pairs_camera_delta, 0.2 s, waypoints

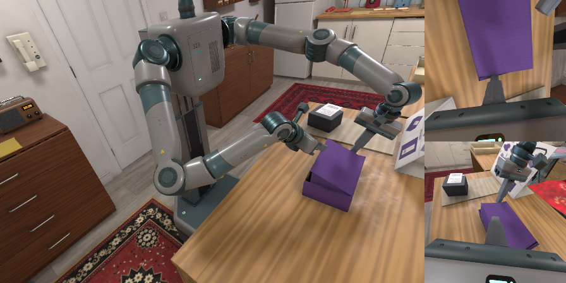R 388 20 798, 79 24 57, 38 54 -75, 0. L 549 33 873, -11 68 72, -78 -52 36, 0. Base. Camera 1488, -13 -80 -58

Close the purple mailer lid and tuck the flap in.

R: position x=+25 y=+15 z=-11 rotation rx=+1.5 ry=-1.5 rz=+2.6 | L: position x=+0 y=+6 z=+6 rotation rx=+0.2 ry=+0.0 rz=+0.0 grip=+1 | base forward=+0 left=+0 turn_left=+0.0
